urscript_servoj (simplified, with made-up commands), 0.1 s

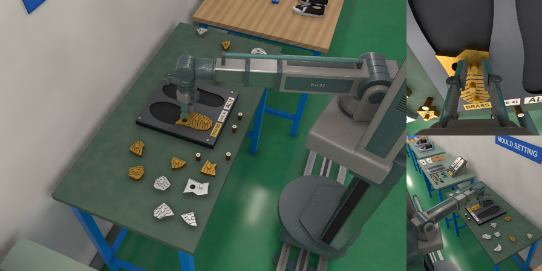R joints -29 89 86 84 1 -88 26, 604 306 906, 0 2 -100, 4 -100 -2, 24. Torso joints 659. Base. Camera -13 1063 2009, 36 -50 -79, -82 -58 -1
servoj([-0.4989, 1.5471, 0.086, 0.084, 0.0163, -1.5328, 0.4553])
rq_move(192)
set_torso([0.659])
set_base([0.000, 0.000, 0.0000])

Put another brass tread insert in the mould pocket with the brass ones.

servoj([-0.5006, 1.5565, 0.086, 0.084, 0.0114, -1.5461, 0.4574])
